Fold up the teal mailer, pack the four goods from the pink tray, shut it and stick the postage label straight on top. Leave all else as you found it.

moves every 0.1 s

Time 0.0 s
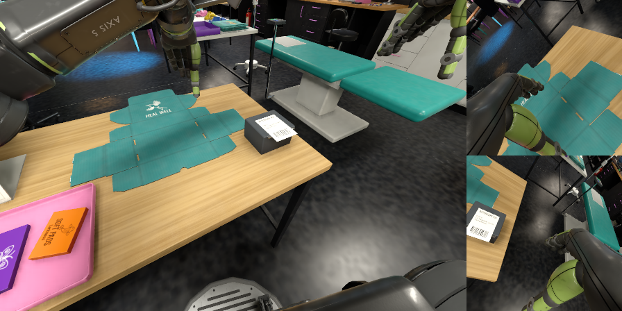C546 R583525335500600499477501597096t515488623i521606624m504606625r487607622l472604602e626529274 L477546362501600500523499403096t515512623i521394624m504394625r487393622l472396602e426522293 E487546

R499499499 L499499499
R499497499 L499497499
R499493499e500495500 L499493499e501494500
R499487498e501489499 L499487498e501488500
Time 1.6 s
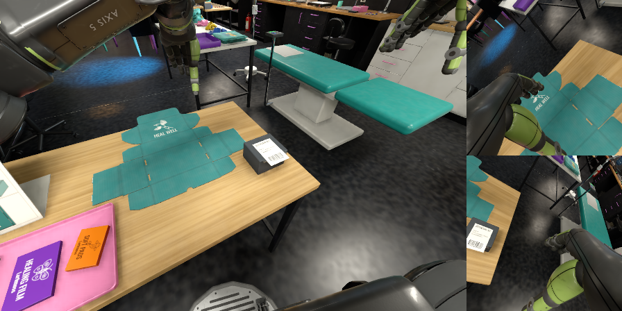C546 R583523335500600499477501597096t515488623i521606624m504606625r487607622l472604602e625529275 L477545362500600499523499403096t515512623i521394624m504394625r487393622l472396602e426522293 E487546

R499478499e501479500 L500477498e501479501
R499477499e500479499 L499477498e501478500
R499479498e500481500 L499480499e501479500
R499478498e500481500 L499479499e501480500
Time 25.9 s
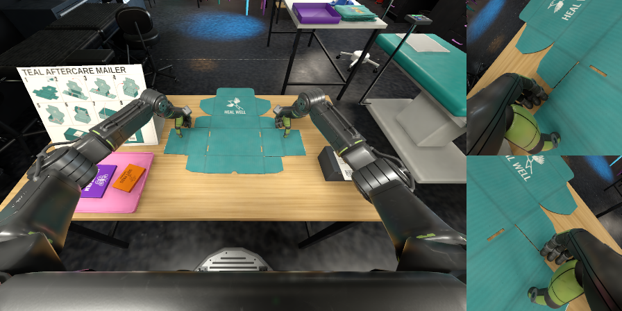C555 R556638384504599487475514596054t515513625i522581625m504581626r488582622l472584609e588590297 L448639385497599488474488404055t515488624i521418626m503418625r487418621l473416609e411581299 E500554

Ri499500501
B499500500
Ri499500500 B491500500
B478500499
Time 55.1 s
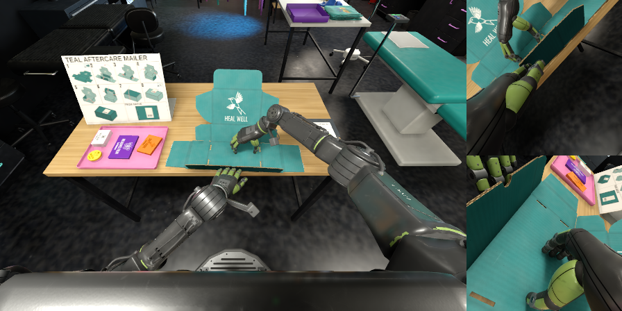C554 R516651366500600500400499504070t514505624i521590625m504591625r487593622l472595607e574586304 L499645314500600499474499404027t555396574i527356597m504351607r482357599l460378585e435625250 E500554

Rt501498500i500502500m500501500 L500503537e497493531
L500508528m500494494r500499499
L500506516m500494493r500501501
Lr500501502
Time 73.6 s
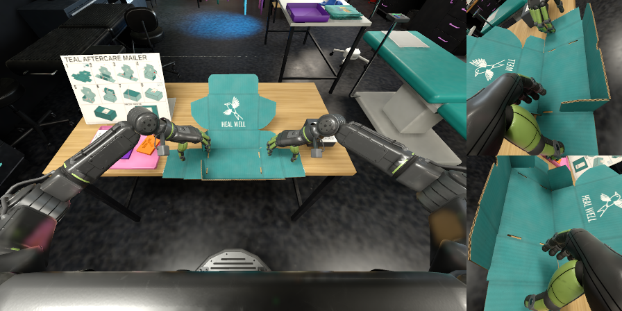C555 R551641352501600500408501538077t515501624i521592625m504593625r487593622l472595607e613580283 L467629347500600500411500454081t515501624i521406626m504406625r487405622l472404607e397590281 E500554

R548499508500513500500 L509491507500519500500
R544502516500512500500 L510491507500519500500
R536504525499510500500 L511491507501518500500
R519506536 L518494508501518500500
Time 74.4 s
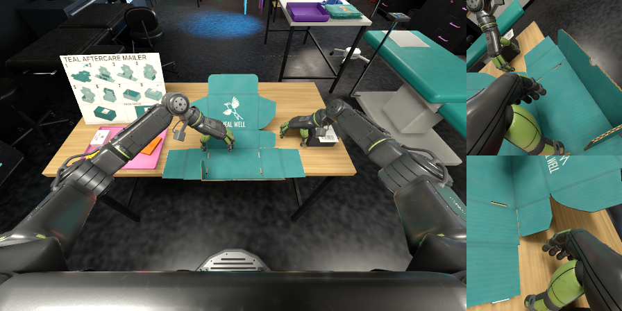C555 R568646377500600499416501554077t515501624i521592625m504593625r487593622l472595607e599582294 L487629352500600500400500497081t515501624i521406626m504406625r487405622l472404607e417589296 E500554

R460509512e468501519 L520542498
R470506503501499499500 L508543498
R487501500 L502536498
L500529499
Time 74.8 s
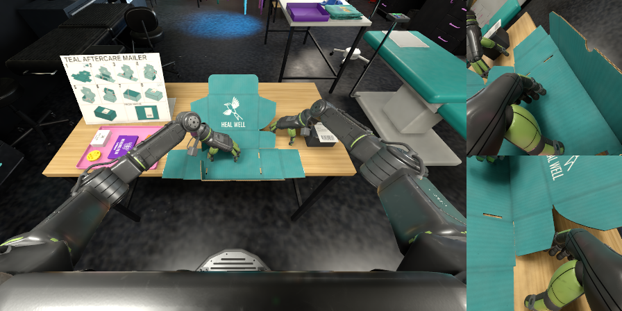C555 R557649381501600499415501553077t515501624i521592625m504593625r487593622l472595607e591582299 L492648352500600500400500496081t515501624i521406626m504405625r487405622l472404607e423596295 E500554

L500524499
L499513500
L499505499
hold
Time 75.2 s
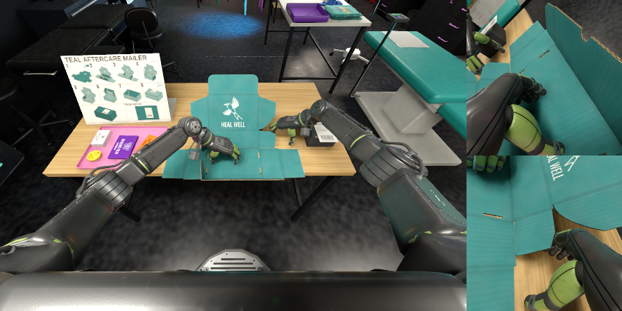C555 R557649382501600500415501553077t515501624i521592625m504593625r487593622l472595607e591582300 L493652353501600501400501496081t515502624i521406626m504407625r487405622l472404607e425598295 E500554

Lt500499500
Lm500498501
hold
R499499499 Lt499498501m499497501
R498498499
hold
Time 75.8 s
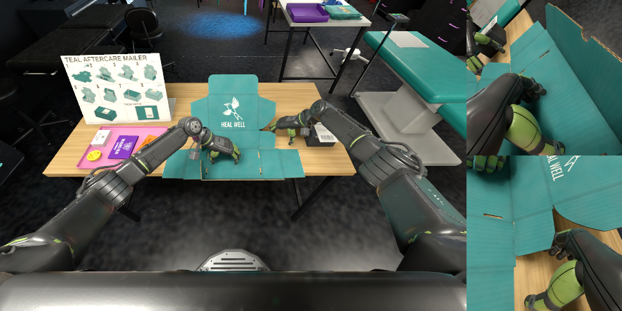C555 R557649382501600500415501553077t515501624i521592625m504593625r487593622l472595607e590582300 L493652353501600501400501496081t515502625i521406626m505407625r487405622l472404607e425598295 E500554

R499499499 Lt499498500
Lt499497500m499499500
Lt500493501i499502500m499501500
Lt500489501i499505500m499502500
Lt500490501i500504500
R500499494 Lt500492501i500502501m500501501
R500499484500501500500 L498505498t500494500i500501500
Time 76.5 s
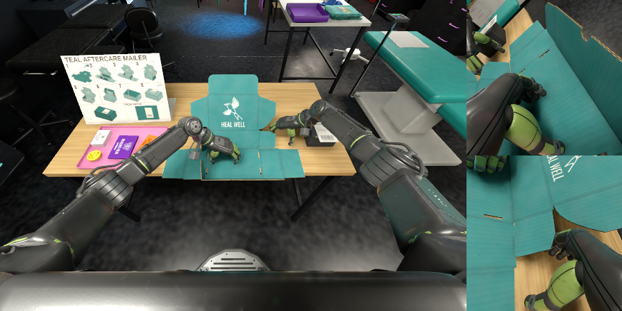C555 R557649381501600500415501553077t515501624i521592625m504593625r487593622l472595607e592582299 L493652353500600501400500497079t516501625i521408626m504407625r487405622l472404607e425598295 E500554

R500500475500503500500 Lt499496500i500499500
R500500471500503500500 Li500500499
R498499471500502500500 Lm499500501
R496496472500502500500 Lt499497500
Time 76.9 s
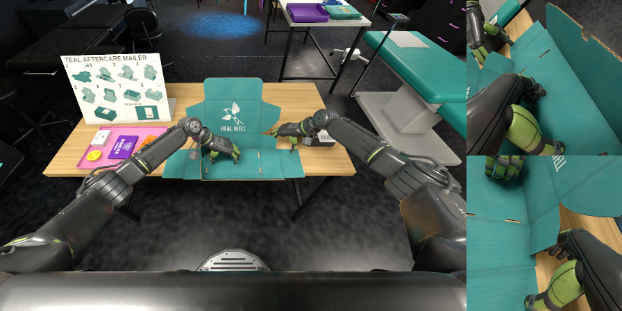C555 R557649370501600500418501557077t515501624i521593625m504593625r487593622l472595607e603584290 L492652353501600501400501496079t516501624i521408625m504407625r487405622l472404607e425598295 E500554

R493493475i500499500 Li500499500m500499500
R489489477500501500500e515493490 Lt499498500
R484488479500501500500e512492493
R480488483500502500500
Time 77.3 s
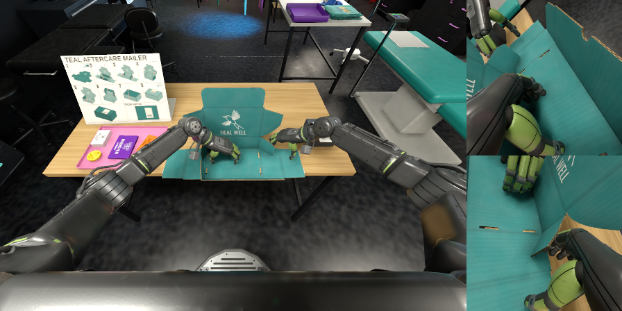C555 R552646360501600500419501559076t515501624i521591625m504593625r487593622l472595607e611581285 L492652353500600501400501496080t516502624i521407625m504407625r487405622l472404607e425598295 E500554

R477491486500504500500
R475493489500507500500i501501500 Li500499500
R473497491500509500500
R472499494500512500500
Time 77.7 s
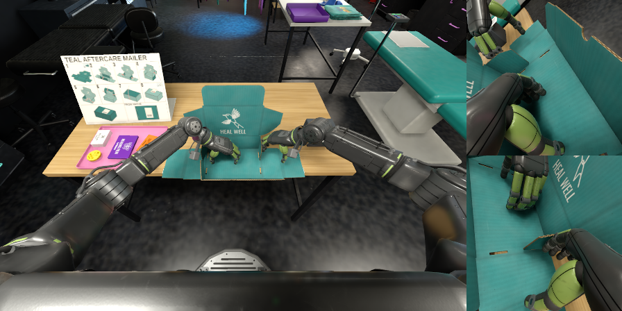C555 R542643355501600499425501566076t515501624i521592625m504593625r487593622l472595607e610582285 L492652353500600501400500496080t516502624i521406625m504407625r487405622l472404607e425598295 E500554

R473501497500515500500
R473502500500517500500 Lt499498501
R475503503501519500500
R478504504501519500500
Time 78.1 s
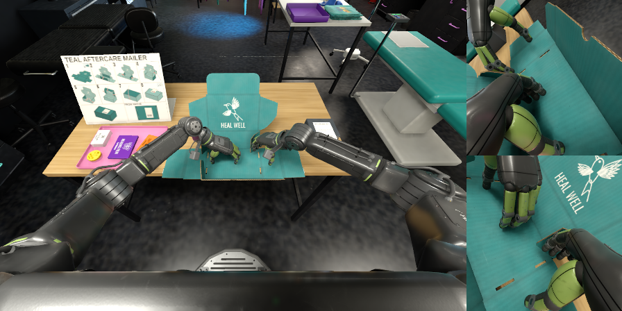C555 R532644355500600500444500583076t515501624i521592625m504592625r487593622l472595607e604587287 L493652353500600501400500496080t516501624i521406625m504407625r487405622l472404607e425598295 E500554

R481505506500519500500
R483505508500519500500i500501500
R487504507500515500500
R493502503500508500500
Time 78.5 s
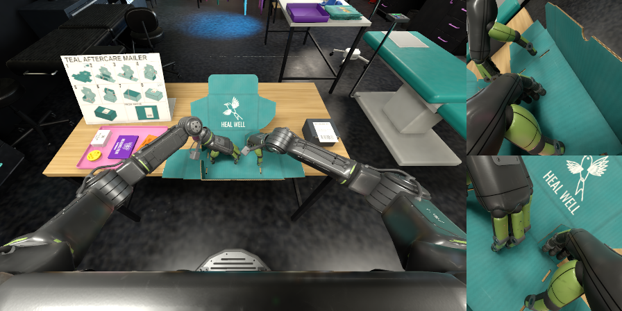C555 R524647358500600499467501594076t515501624i521591625m504593625r487593622l472595607e595594290 L493652353500600501400500496080t516501625i521406625m504407625r487405622l472404607e425598295 E500554

hold
Ri499502500
hold
R500499500
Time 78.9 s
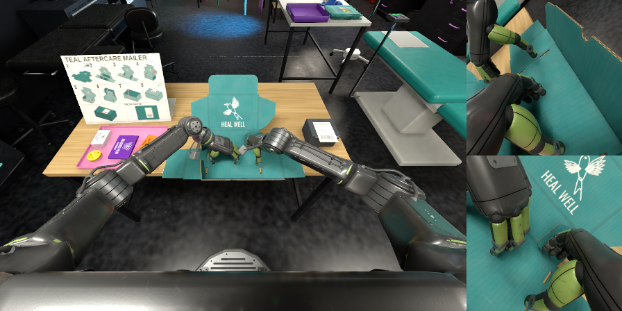C555 R524647358500600499469500595076t515501624i521592626m504593625r487593622l472595607e594594290 L493652353500600501400500496080t516501625i521406625m504407625r487405622l472404607e425598295 E500554

R501499500500499499500
R507496498500493499500i500501500
R513494496500486500500
R516493496500482500500e522482497
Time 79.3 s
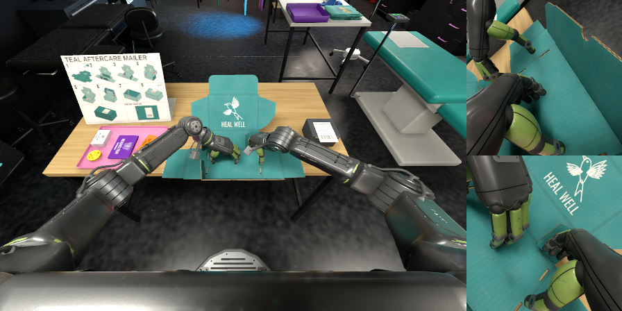C555 R527645357500600500459501591077t515501624i520593626m504593625r487593622l472595607e598592289 L493652353500600501400500496080t516501625i521406625m504407625r487405622l472404607e426598295 E500554

R517494496500482500500i501500499
R519494498499482500500
R520496498499482500500
R524496501500482500500
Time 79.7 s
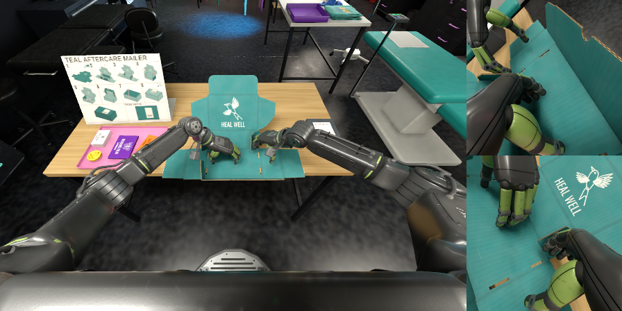C555 R534644356501600499439501579076t515501624i521592625m504593625r487593622l472595607e606584288 L493652353500600501400500496080t516501625i521406625m504407625r487405622l472404607e425598295 E500554

R529498501500482500500
R538500498500487500500i500500501
R545502492500493500500
R546502482500501500500
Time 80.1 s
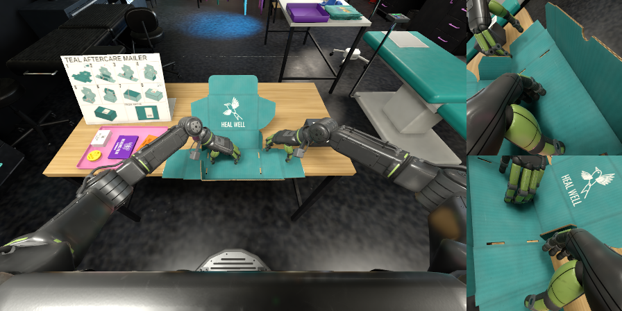C555 R551644355501600500423500564077t515501624i521593625m504593625r487593622l472595607e614580282 L493652353500600501400500496080t516501625i521406625m505407625r487405622l472404607e425598295 E500554

R540502471500507500500
R529501461500512500500
R518501454500514500500
R509502449499515500500
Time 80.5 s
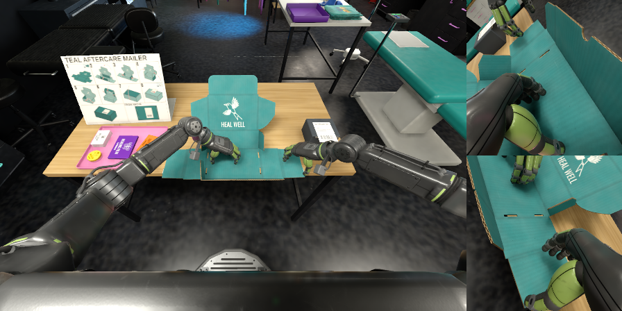C555 R564644342500600500432500573077t515501624i521593626m504593625r487593622l472595607e626574266 L492652353500600501400500496080t516501625i521406625m504407625r487405622l472404607e425598295 E500554

R502503448499514500500
R495504449500513500500
R488506452500513500500
R473507466500511500500
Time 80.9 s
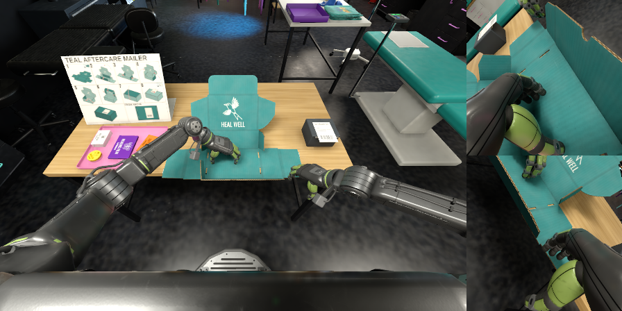C554 R563647318500600500450500587077t515501624i521593626m504593625r487593622l472595607e631572253 L492652353500600501400500496080t516501625i521406625m504407625r487405622l472404607e425598295 E500554

R460509484500509500500e486531510
R469506506500506500500
R488502522
R494499528499500500500
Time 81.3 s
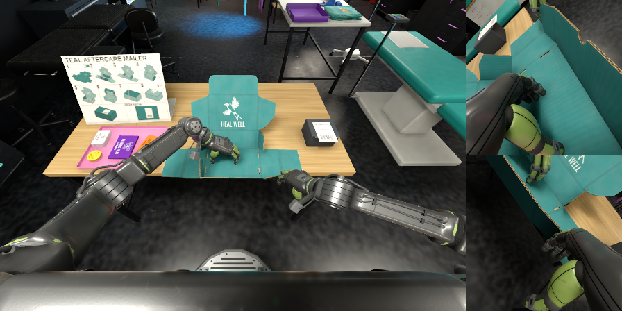C554 R553649318500600500459500591076t515501624i521592626m503592625r487593622l472595607e626582258 L492652353500600501400500496081t514502624i521406625m504408624r487405622l472404607e425598295 E500554

R493496529499501500500
R488493527500503499500
R484491525500505499500i499501499
R479491520500507500500m501500501
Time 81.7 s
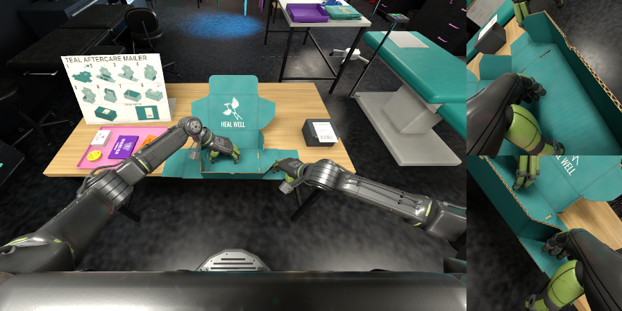C554 R548647330500600499463501593076t515501624i521592626m504593625r487593622l472595607e620586266 L492652353500600501400500496081t514502624i521406625m504408624r487405622l472404607e425598295 E500554

R475493514500509500500
R471496509500509500500m500499500
R469497504500509500500
R469499498501509500500i501501500m499500500
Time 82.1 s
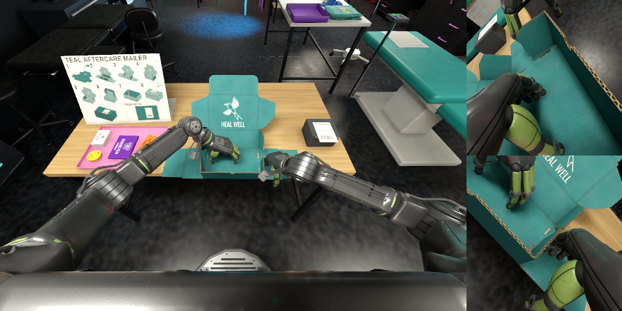C555 R537646334500600499476501597076t515501624i520592625m505592625r487593622l472595607e610595273 L492652353500600501400500496081t514502624i521406625m504408624r487405622l472404607e425598295 E500554

R470500493501509499500e473518512
R473502488500510499500e475516510
R476502486500510500500e476517505
R479504482500509500500
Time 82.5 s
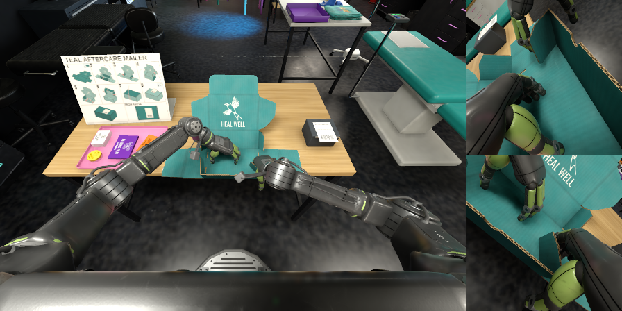C555 R525646330500600499491500600077t515501624i521593625m504593626r487593622l472595607e599602277 L493652353500600501400500496081t514502624i521406625m504408624r487405622l472404607e425598295 E500554

R483505481500508500500i501499501
R490504487500505500500
R496501494500502500500
Ri500498500
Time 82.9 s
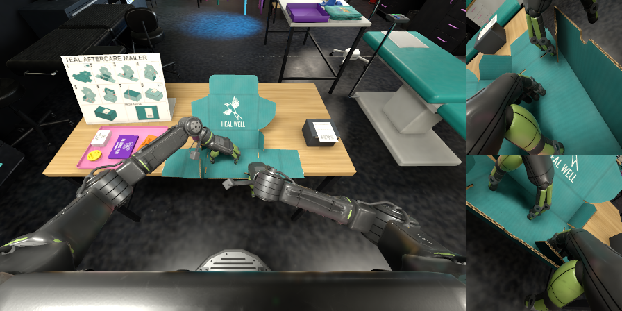C554 R521648325500600500499500600077t515501624i521593626m504593626r487593622l472595607e594607276 L493652353500600501400500496080t514502624i521406625m504407625r487405622l472404607e426598295 E500554

hold
Ri500498500
hold
R500500500
R500501500
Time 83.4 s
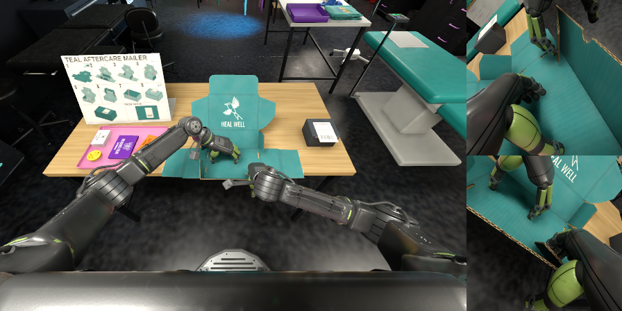C555 R521648325500600500499500600076t515501624i521592625m504593626r487593622l472595607e594607276 L493652353500600501400500496080t514502624i521406625m504408625r487405622l472404607e426598295 E500554

hold
R500500499
hold
hold
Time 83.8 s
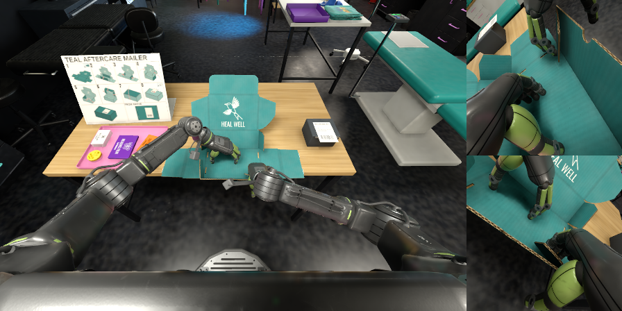C555 R521648325500600500499500600076t515501624i521592625m504593626r487593622l472595607e594607276 L493652353500600501400500496080t514502624i521406625m504408625r487405622l472404607e426598295 E500554

R515495511499493500500
R530492522500486500500
R541493522501484500500
R545497512501486500500t500494500i500506500m500506500r500506500l500504498
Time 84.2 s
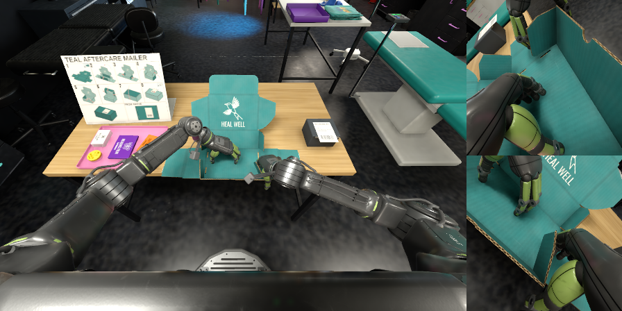C555 R531646332500600500483500598076t515501624i521591626m504592626r487593622l472595607e605599274 L493652353500600501400500496080t515502625i521406625m505407624r487405622l472404607e426598295 E500554

R546500497505493501500t500484498i500518497m500518498r500518498l500509495e542472474
R544504484509500502500t500491499i500506500m500505500r500505500l500506497
R542509476511505502500t500491498i500510497m500510498r500510498l500510494
R538511474512507502500t500488494i500516490m500514492r500517491l500515489
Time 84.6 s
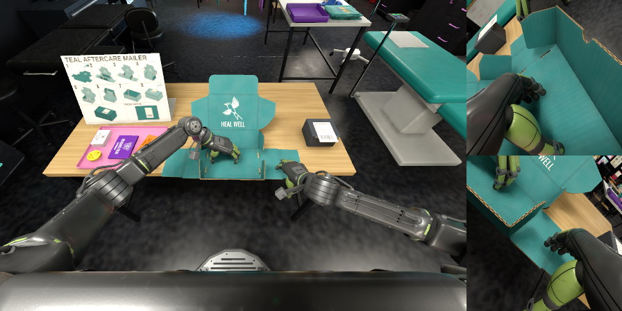C554 R553649326498599513481487597096t515486623i521607623m504607624r487608620l472606601e621589260 L492652353500600501400500496081t514502624i521406625m504408624r487405622l472404607e425598295 E500554

R530515472514507502500t501478487i500526483m500524485r500526483l497521481
R521518472515508502500t502480485i500518486r500519486
R515521473515508501500i500510492m500512491r500509493l498508492
R512522476515508501500t499495495r500503498l499503497
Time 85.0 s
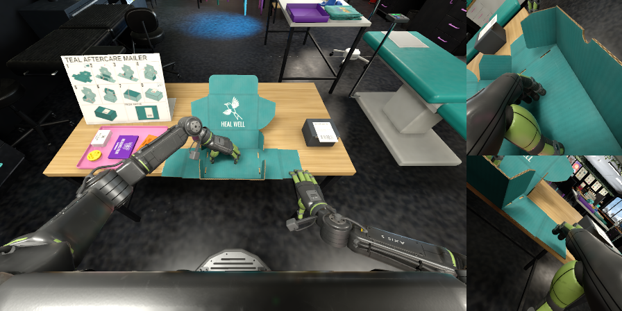C554 R562657315498594534492466594096t517464607i521629608m504629609r487630605l469625584e626588243 L492652353500600501400500496081t514502624i521406625m504408625r487405622l472404607e425598295 E500554

R510526480515508501500t498499498
R510530486515506501500e486521480
R509537497516504501500e481526489
R508539507514501500500
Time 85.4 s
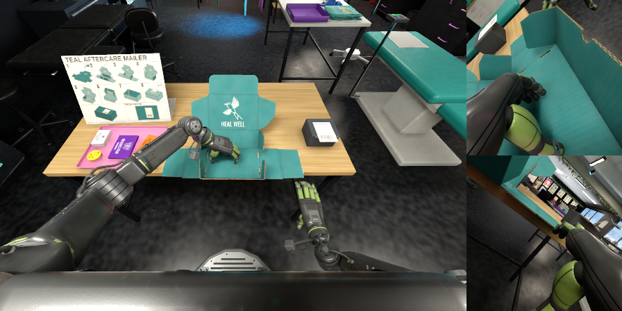C554 R566671313500584554500446584096t515464606i521630607m504631608r487631605l469625583e620597234 L492652353500600501400500496081t514502624i521406625m504408624r487405622l472404607e425598295 E500554

R503526506508500500500
R500508502503500500500
hold
hold
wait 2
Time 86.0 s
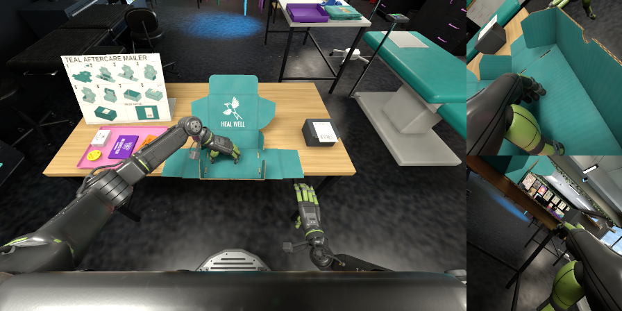C554 R567675314500581558500442581096t515464606i521630607m504631608r487631605l469625583e616602234 L492652353500600501400500496081t514502624i521406625m504408625r487405622l472404607e425598295 E500554

hold
R499498501
hold
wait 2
R498498510
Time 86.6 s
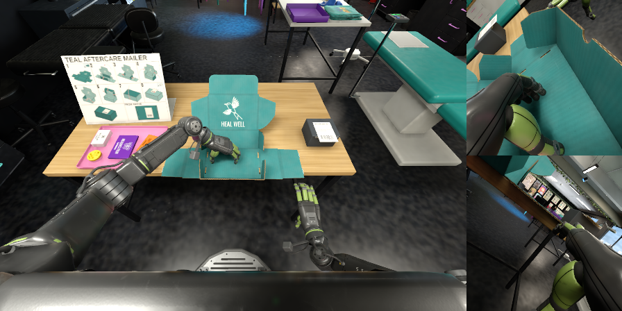C554 R567675314500581558500442581096t515464606i521630607m504631608r487631605l469625583e616602234 L492652353500600501400500496081t514502624i521406625m504408624r487405622l472404607e425598295 E500554

R496497519500501500500
R495491520500502500500
R496485514t500504504i500494504m500495504r500494505l502496505
R497477507t500504505i500494505
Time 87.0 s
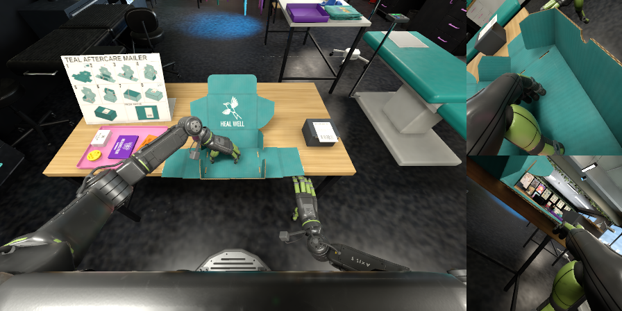C554 R566672321501581558502442581096t515465607i521628608m503629609r487630606l469624584e615603236 L492652353500600501400500496081t514502624i521406625m504407624r487405622l472404607e425598295 E500554

R498471502m501495504r500494505l502496505
R496466501t500503503i500497503m501497503l501497503
R493462502t500503502
R486458501t500504502i500497501m500499500e508489505
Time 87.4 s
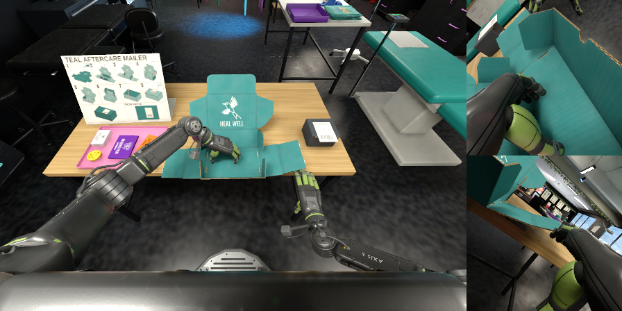C554 R564658322501581558502442581096t515470612i521621614m504623614r487624611l471619590e619598236 L492652353500600501400500496081t514502624i521406625m504407625r487405622l472404607e425598295 E500554

R479456501t500512506i500494503m500496501e504494507
R471459500t500516508i500493504m500495502e496505508
R463463500t500512506i500496502e487516509
R459471499500500500500t500491495i501509496m500503499e479523510
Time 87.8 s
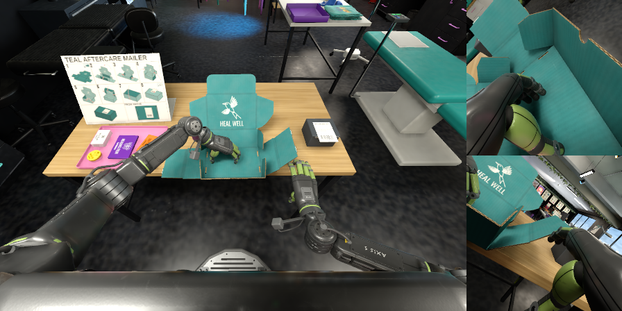C554 R552641323501581558502442581096t515484620i520613618m504618616r487624611l471619590e618599240 L492652353500600501400500496081t514502624i521406625m504407625r487405622l472404607e425598295 E500554

R459477500499500500500i501512494e473526512
R463483500498500500500i501512494m500504499e472525512
R469488499497500500500i501507496e475521511
R481493498
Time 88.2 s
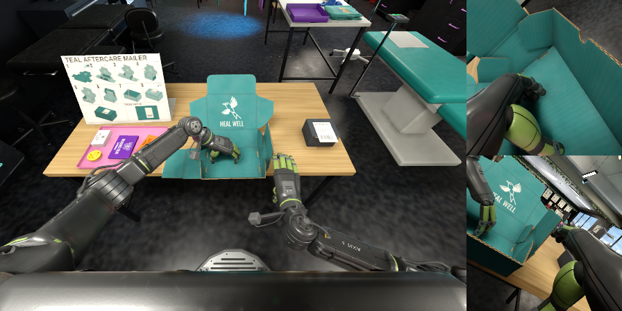C554 R537633323501583556502444583096t515471613i521625612m504623615r487624611l471619590e607610244 L493652353500600501400500496081t514502624i521406625m504407625r487405622l472404607e426598295 E500554

Ri501501499
R499499499
Ri501499500
R503500500i501498501
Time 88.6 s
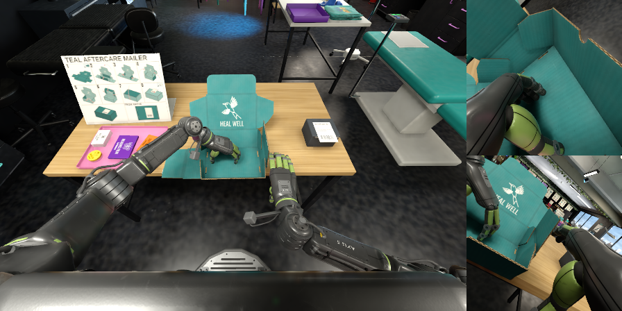C554 R535633323501583555502445583096t515471613i521626611m504623615r487624611l471619590e605611245 L492652353500600501400500496081t514502624i521406625m504407625r487405622l472404607e425598295 E500554

R520506500502499500500i501497501
R537514500503498500500i501497501
R544521500503498500500i501498501
R542525500i501499501e526472490 Lt501497500
